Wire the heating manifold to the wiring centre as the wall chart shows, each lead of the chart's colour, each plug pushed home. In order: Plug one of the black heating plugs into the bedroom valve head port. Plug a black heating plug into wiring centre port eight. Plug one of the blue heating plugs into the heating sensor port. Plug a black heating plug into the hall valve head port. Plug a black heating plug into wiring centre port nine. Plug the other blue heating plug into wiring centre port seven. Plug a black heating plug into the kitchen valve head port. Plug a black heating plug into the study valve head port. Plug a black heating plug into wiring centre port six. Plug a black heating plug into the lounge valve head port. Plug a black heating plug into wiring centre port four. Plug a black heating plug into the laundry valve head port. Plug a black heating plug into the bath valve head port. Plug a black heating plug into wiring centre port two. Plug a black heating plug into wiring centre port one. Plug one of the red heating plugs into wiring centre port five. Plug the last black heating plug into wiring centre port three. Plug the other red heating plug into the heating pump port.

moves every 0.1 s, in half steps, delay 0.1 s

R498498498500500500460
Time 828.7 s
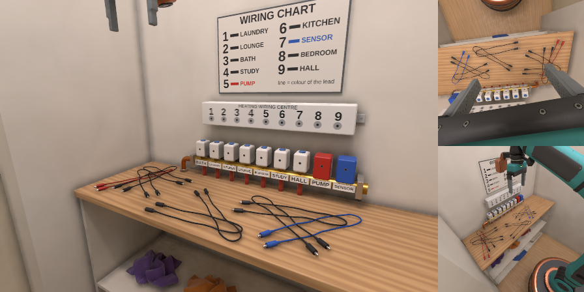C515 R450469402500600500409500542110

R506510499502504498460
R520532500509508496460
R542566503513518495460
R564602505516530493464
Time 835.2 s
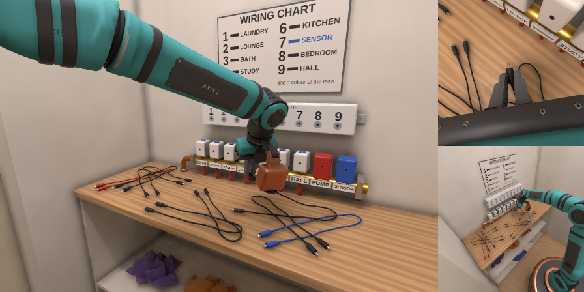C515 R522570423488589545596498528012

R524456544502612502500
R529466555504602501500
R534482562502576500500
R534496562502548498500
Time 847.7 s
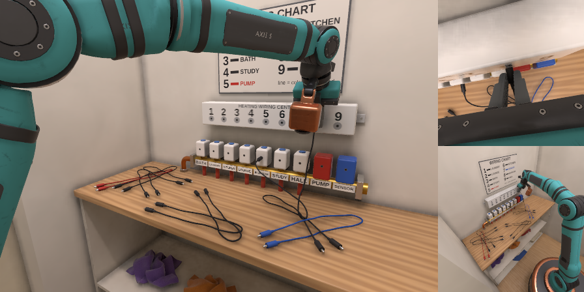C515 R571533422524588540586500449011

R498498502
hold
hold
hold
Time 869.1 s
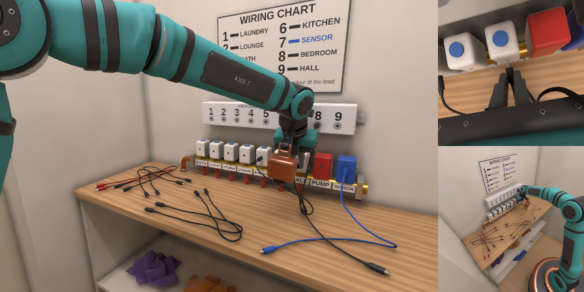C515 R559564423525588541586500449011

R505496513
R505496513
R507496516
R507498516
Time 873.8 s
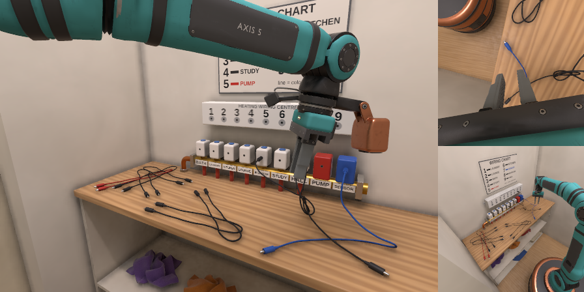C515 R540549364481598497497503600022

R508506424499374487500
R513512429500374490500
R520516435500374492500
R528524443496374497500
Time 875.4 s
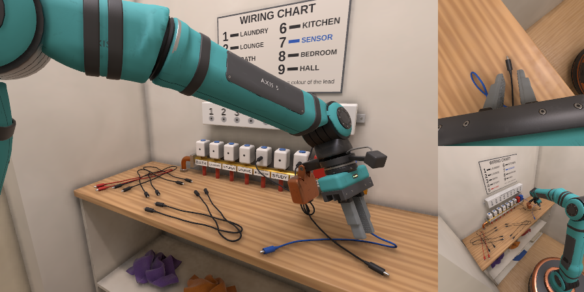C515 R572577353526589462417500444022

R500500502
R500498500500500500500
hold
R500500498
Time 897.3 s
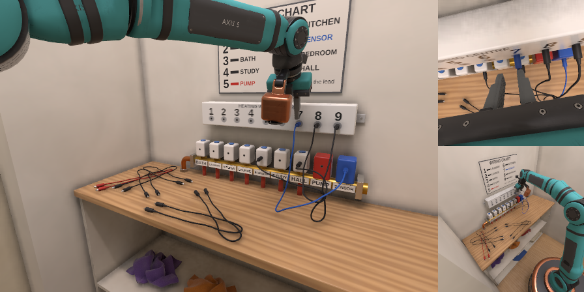C515 R551526425522588542589500455022

R333554496500454500500
R336584503498452502500
R346604505498452502500
R352616504498452502500
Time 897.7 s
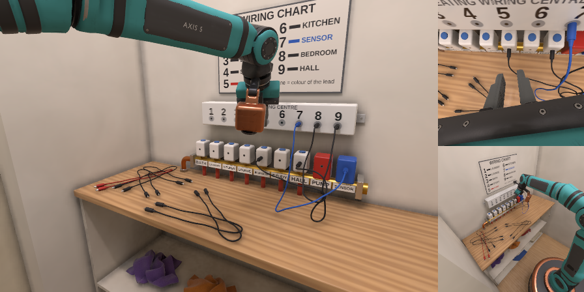C515 R527534425512588546597499476022

R358626505500452502500
R362630504500452500500
R366634507500452500500
R373634511500454500500
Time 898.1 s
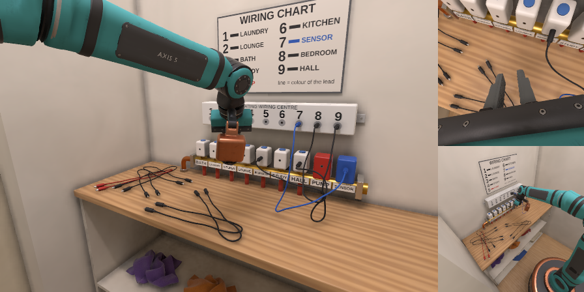C515 R506553426500588547600499501022

R388628518500458502500
R408616528500462502500
R444590535500472502500
R475564540
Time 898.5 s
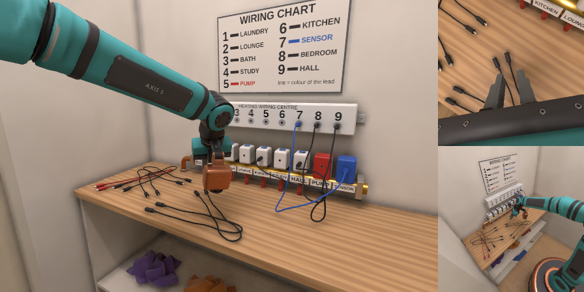C515 R490572429490588546597500523022

R495536532
hold
hold
hold
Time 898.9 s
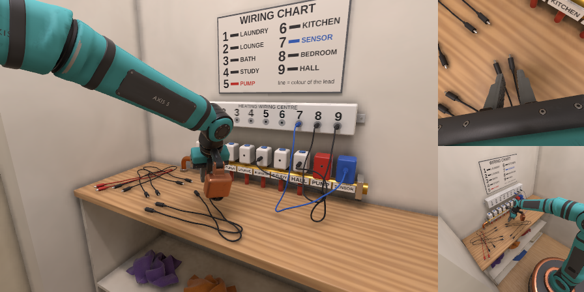C515 R488579434487588545596500528022

hold
R493516515
R490534531
R486552538
R489558534
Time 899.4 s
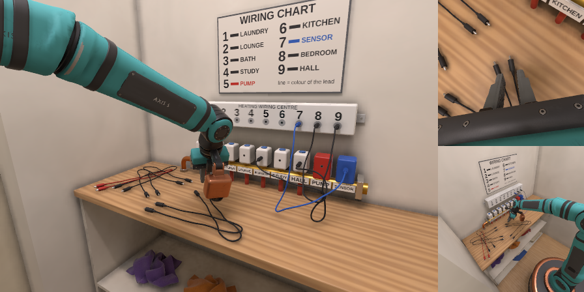C515 R488581436487588545596500528022

R491554523
R496546511
R497534504
R498524500
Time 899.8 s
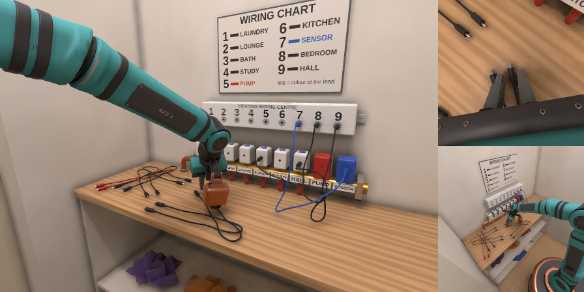C515 R487588440487588545596500528022

hold
hold
R498500500
hold
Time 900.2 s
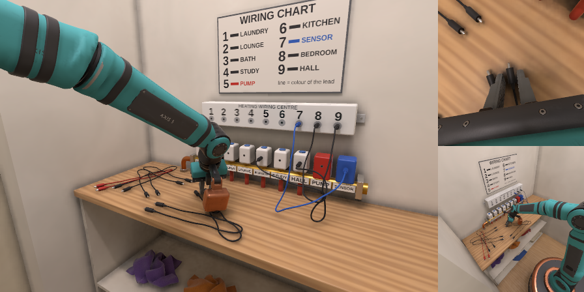C515 R487593441487588545596500528022

hold
hold
R498498498500500500478
hold
hold
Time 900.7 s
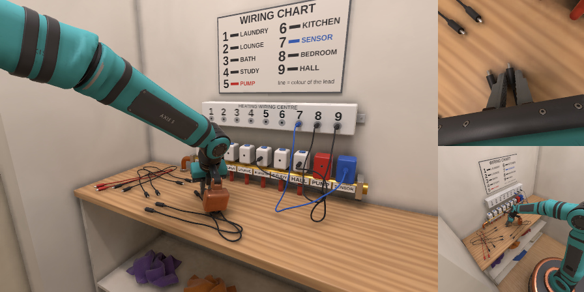C515 R487593441487588545596500528012

hold
R498492498
R494474491500504500500
R491448484500510500500
R497414485501538506500
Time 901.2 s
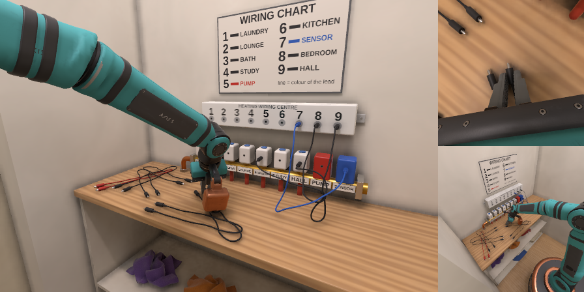C515 R486591440487588545596501527012

R511386494501566513500
R534372515502592519500
R554374536501604523500
R569394559504598521500
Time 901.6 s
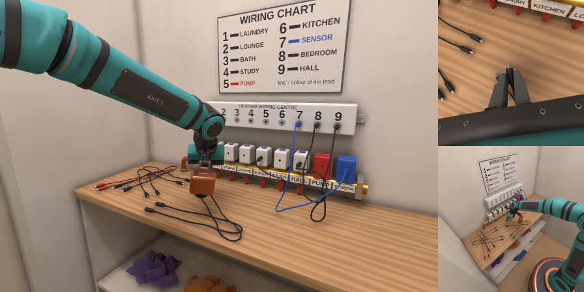C515 R488576440497588548600507494012

R576420575504586519500
R568454577505560513500
R551482568
R532498545504516503500
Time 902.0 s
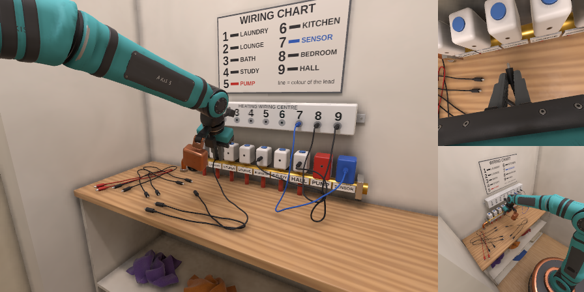C515 R499564450509587548587516454012

hold
hold
hold
hold
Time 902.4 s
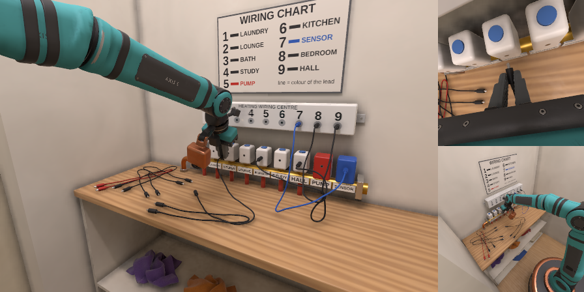C515 R502565454510587548585518450012

R498498500
hold
R502496502
R503496507
R506496511
R505498513
R507498514
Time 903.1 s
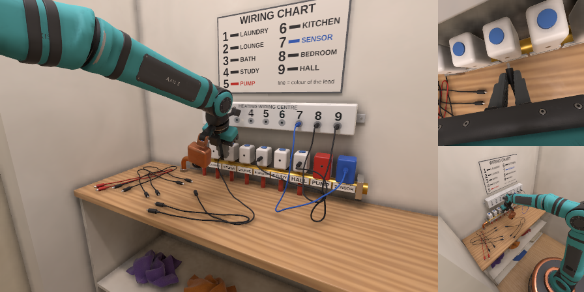C515 R503564455510587548585518450012

R507498514
R507498514
R507496514
R507498516502500498500
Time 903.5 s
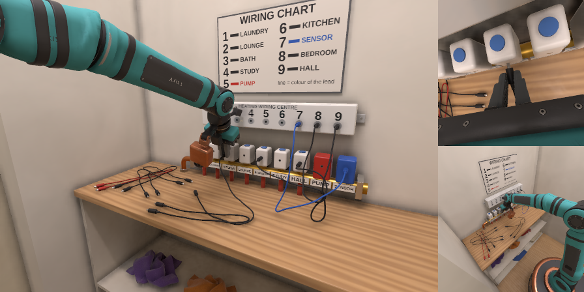C515 R504565457510587548585517450012

R507498516
R507498514
hold
R501498504
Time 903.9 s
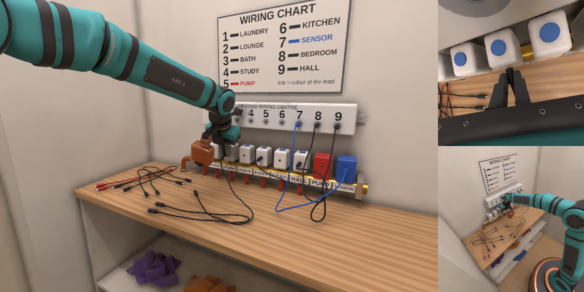C515 R505565459510587548585517450012

R500498502
hold
hold
R498498500500500500500
hold
hold
hold
R498496498
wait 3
R498496500500500500510
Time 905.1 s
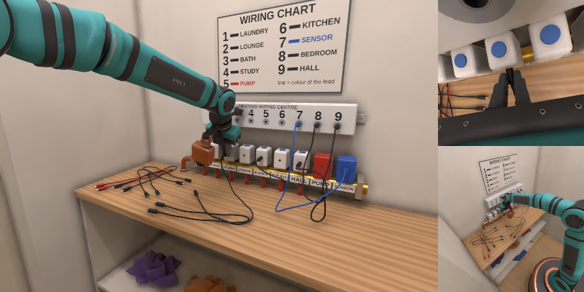C515 R505565459510587548585517450012

hold
hold
hold
R498498498
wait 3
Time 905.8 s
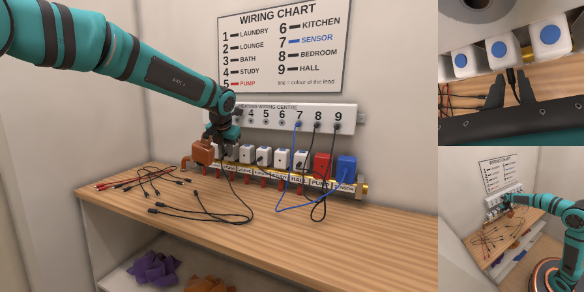C515 R505564459510587548585517450022

R487488483502500498500
R473480464502494498500
R447470432501474496500
R423466409499450494500
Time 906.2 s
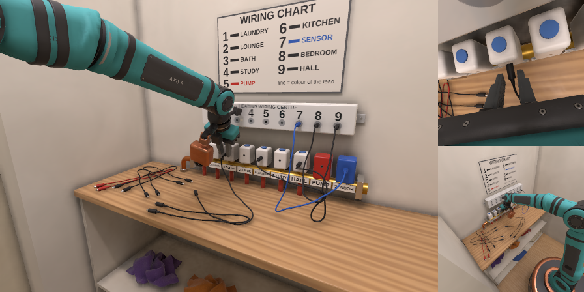C515 R503563456510587549586517451022

R405472397498422491500
R395482397496402491500
R390496400498390489500
R391510404498384489500
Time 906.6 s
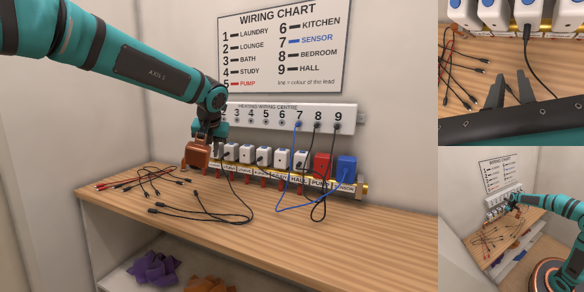C515 R490559442495587549598513487022

R391522406502380490500
R390532408502380490500
R390540408506380491500
R394548411506382491500
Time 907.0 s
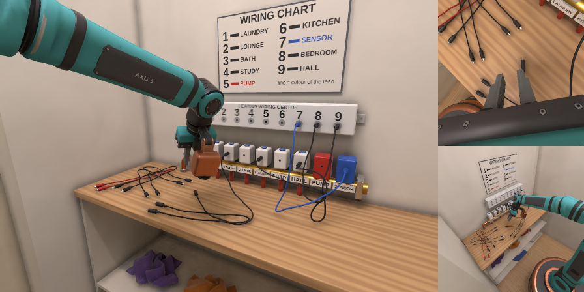C515 R474563428473588539589507546022

R404558421507390493500
R421566437507404495500
R448566463505432497500
R473562484502458498500
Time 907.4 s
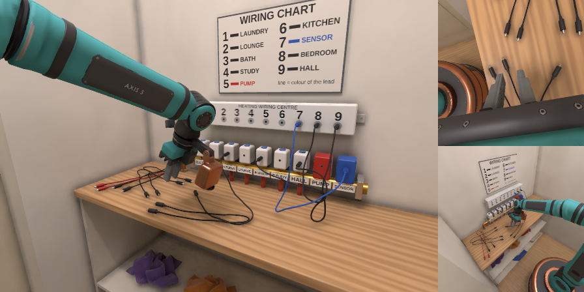C515 R460572417459588523551501586022

R490542498
hold
hold
hold
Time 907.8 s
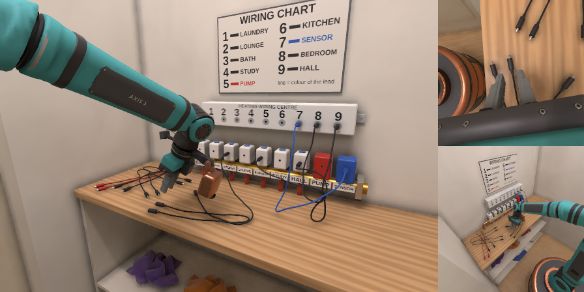C515 R458579416457588518540500592022

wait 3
R500500498
hold
hold
R498498500
hold
hold
R481516504
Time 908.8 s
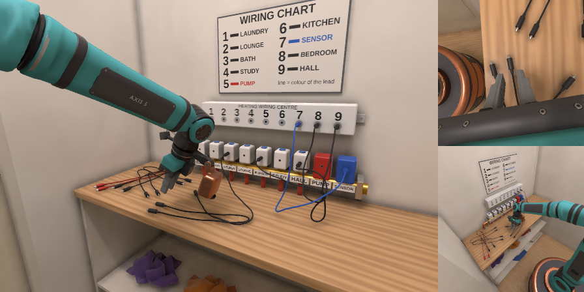C515 R458579416457588518540500592022

R465534509
R459552512500502500500
R463558511
R476554507
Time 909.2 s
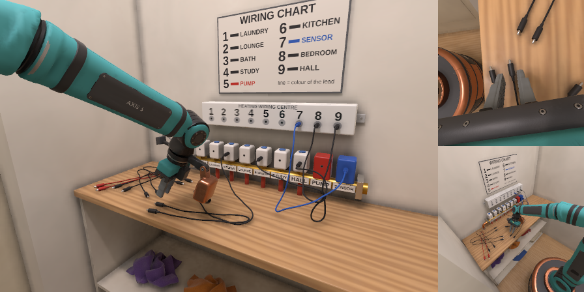C515 R454584418457588518540500592022

R487546503
R494536501
R498524500
hold
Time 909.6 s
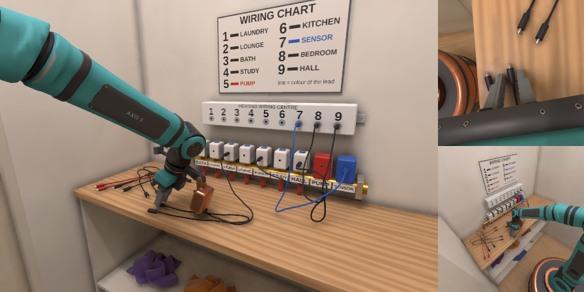C515 R452591419457588519540500591022

hold
hold
hold
R498498498500500500478
hold
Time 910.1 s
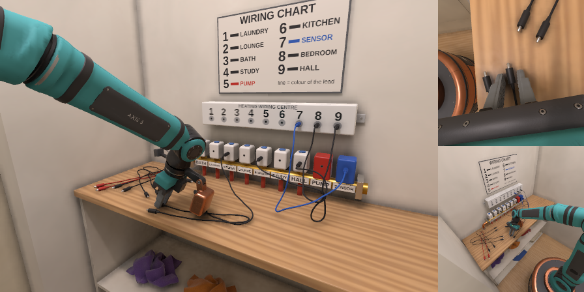C515 R452592419457588519541500591022

hold
hold
R500494498
R503474495500502500500
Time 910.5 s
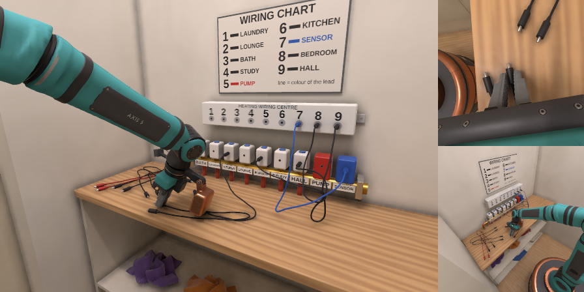C515 R452593418457588519541500591012

R515450487500508500500
R546420473500522498500
R582402458500536498500
R619394449500550498500
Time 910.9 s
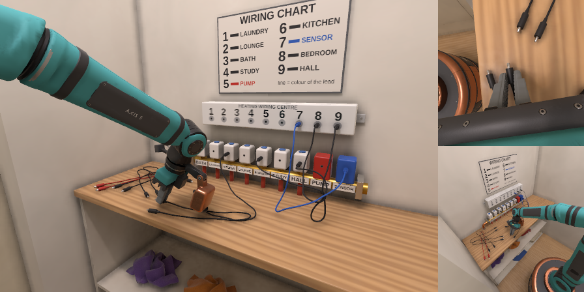C515 R454587417458588520544500590012

R640396443500560500500
R653400444500568500500
R658402447500574498500
R663404452500580498500
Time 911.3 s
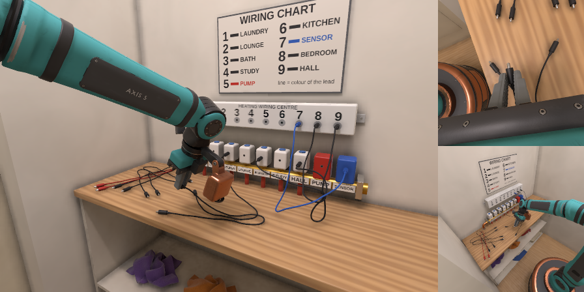C515 R472572409465588531567500574012

R668406459500586498500
R673414472500592498500
R677426492500598498500
R678454520500602498500
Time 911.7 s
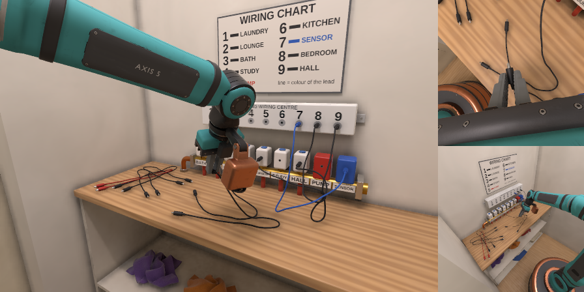C515 R497558403481588543592500540012

R675484550500604500500
R663518581500600500500
R648540604502594498500
R623552617502578498500
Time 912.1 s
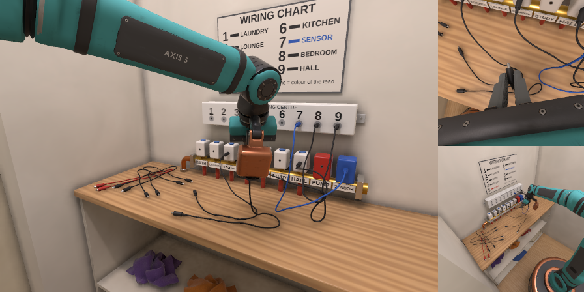C515 R524553407505589546599501488012

R599554616503562496500
R573546603502540498500
R551536582502524498500
R528522553
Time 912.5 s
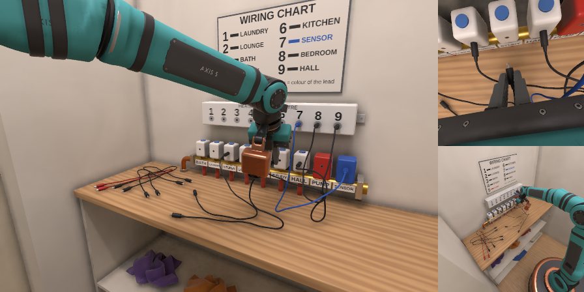C515 R541561423521589541589500454012

hold
R504502511500502498500
hold
hold
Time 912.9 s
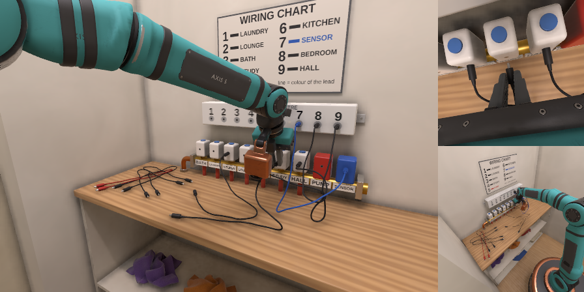C515 R545564430523588541586500449012

hold
hold
hold
R499496504
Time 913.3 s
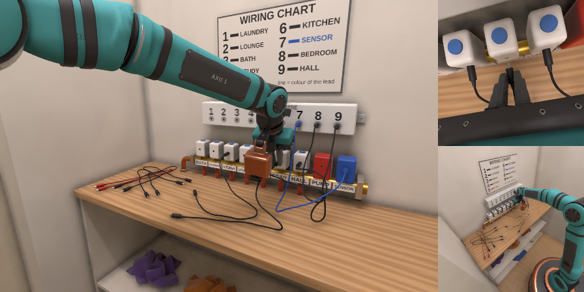C515 R545564430524588540586500449012

R500496508
R501496513
R503496513502500498500
R504496511
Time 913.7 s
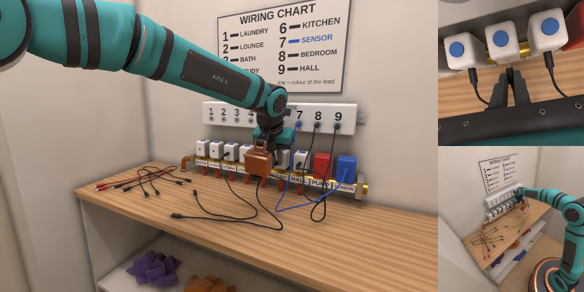C515 R546564431524588540586500449012

R504496511
R504498511
R505498513
R505498513
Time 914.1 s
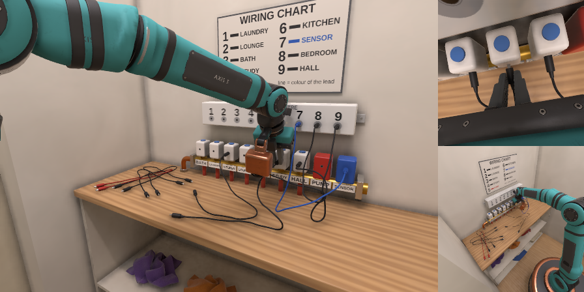C515 R546564433524588541586500449012

R507498516
hold
hold
R501498504
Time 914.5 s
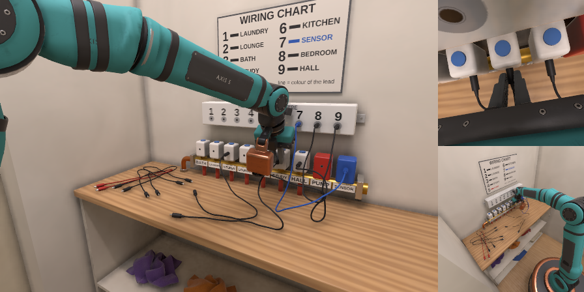C515 R547564434524588540586500449012

R500498502
hold
R498498502
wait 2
R498496500500500500500
hold
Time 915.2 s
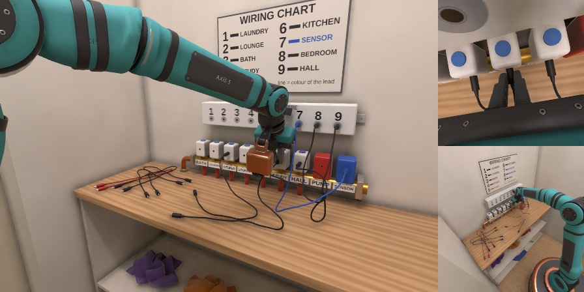C515 R547564434524588541586500449012

hold
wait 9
R498496500500500500510
hold
hold
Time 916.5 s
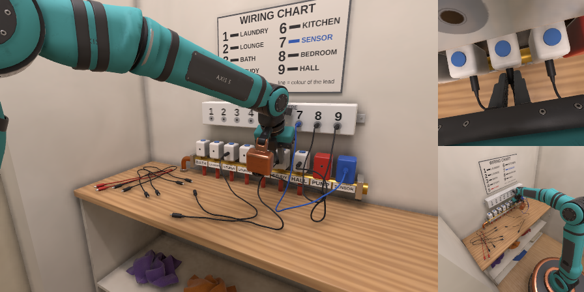C515 R547564434524588540586500449020

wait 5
R496496497
R496496499502500500500
hold
hold
hold
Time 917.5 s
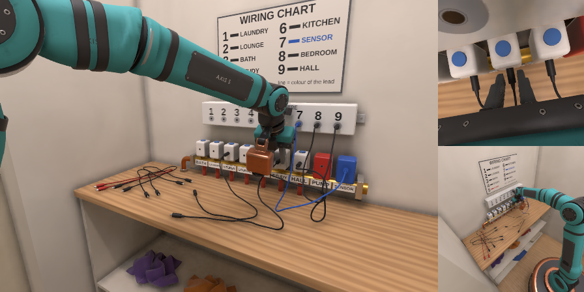C515 R547564434524588541586500449022

R486488481500498498500
R471474461
R445452431500492498500
R421434410500488500500
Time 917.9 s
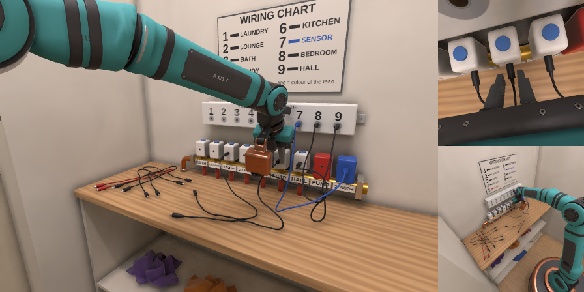C515 R545562431524588541586500450022

R396424399500480500500
R378420397500474500500
R359432412500466500500
R343450429500460500500
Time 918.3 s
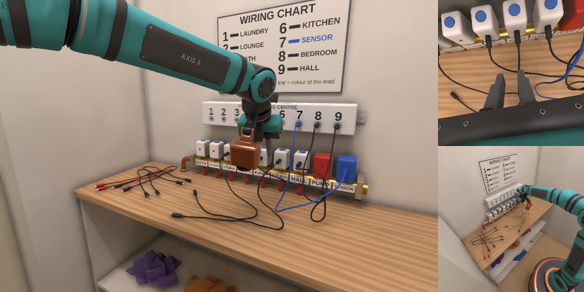C515 R530552417520588544591500458022

R332486461498454500500
R328522493498450500500
R332558521498448502500
R341584541498448502500
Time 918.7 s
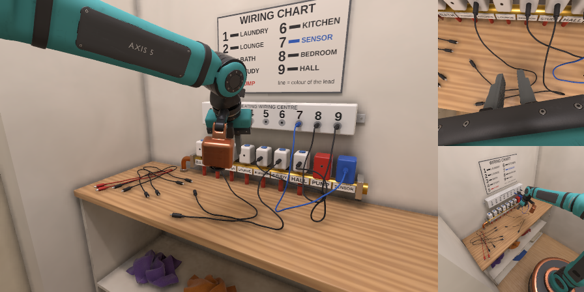C515 R506550411511588547598499480022

R352600553498448502500
R366610564500450502500
R393610572500456502500
R423604576500464502500
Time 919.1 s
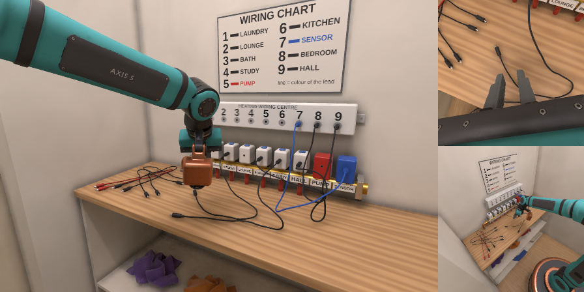C515 R485564419498588547600499506022

R457584571500474502500
R485560562500484502500
R498534540
R501516523
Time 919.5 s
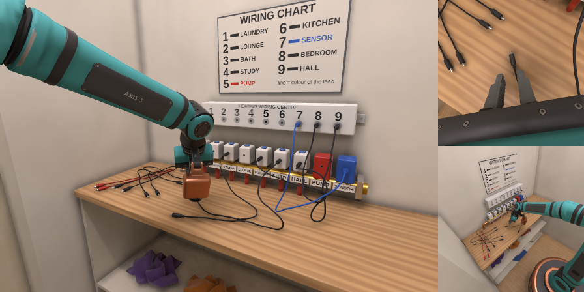C515 R478576429491588546598500519022

hold
R500500502
hold
hold
hold
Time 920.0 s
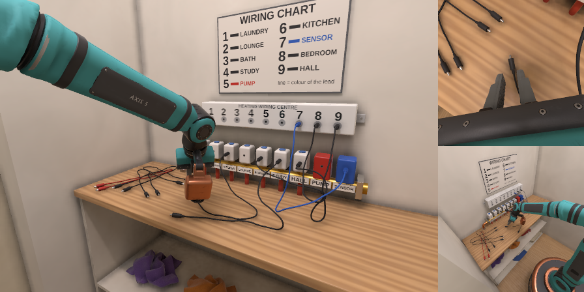C515 R478579432490588546598500521022

R497516516
R494534531
R492552539
R491558535
R494554521
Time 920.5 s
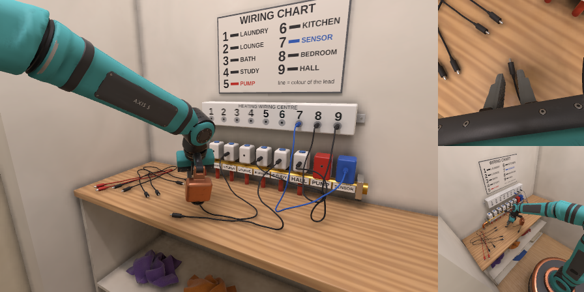C515 R478583435490588546598500521022

R496546509
R498536502
R498524500
R498512500
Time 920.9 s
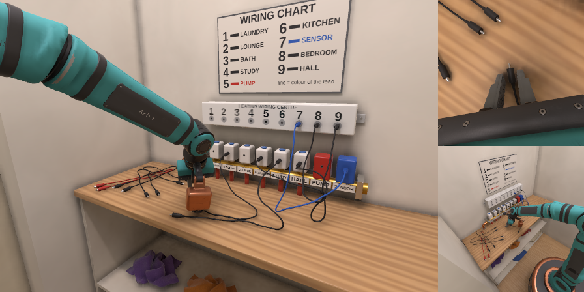C515 R477590438490588546598500521022

hold
hold
hold
R498498498500500500478
